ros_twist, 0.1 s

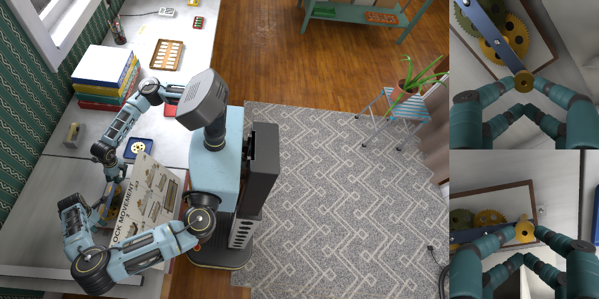R 506 -32 97, 0 0 -100, -15 -99 0, 19, tips 18 -17 131, 19 18 131, -19 5 127, -19 -7 127. L 533 185 95, 0 -1 -100, -82 58 0, 18, tips 18 17 130, 19 -18 131, -19 -6 127, -19 6 127. Base. Camera 60 430 1166, -1 -53 -85, -99 -9 7

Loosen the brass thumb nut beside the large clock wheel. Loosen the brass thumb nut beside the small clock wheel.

right_twist: {linear: {x: 0.018, y: -0.037, z: 0.004}, angular: {x: 0.02, y: 0.03, z: 2.21}}
right_gripper: {position: 0.004}
right_thumb: {thumb_x: 0.000, thumb_y: 0.000, thumb_z: 0.000}
right_index: {index_x: 0.000, index_y: 0.000, index_z: 0.000}
right_middle: {middle_x: 0.000, middle_y: 0.000, middle_z: 0.000}
right_ring: {ring_x: 0.000, ring_y: 0.000, ring_z: 0.000}
left_twist: {linear: {x: -0.044, y: -0.003, z: 0.001}, angular: {x: 0.01, y: 0.01, z: 2.21}}
left_gripper: {position: 0.004}
left_thumb: {thumb_x: 0.000, thumb_y: 0.000, thumb_z: 0.000}
left_index: {index_x: 0.000, index_y: 0.000, index_z: 0.000}
left_middle: {middle_x: 0.000, middle_y: 0.000, middle_z: 0.000}
left_ring: {ring_x: 0.000, ring_y: 0.000, ring_z: 0.000}
cmd_vel: {linear: {x: 0.000, y: 0.000}, angular: {z: 0.00}}
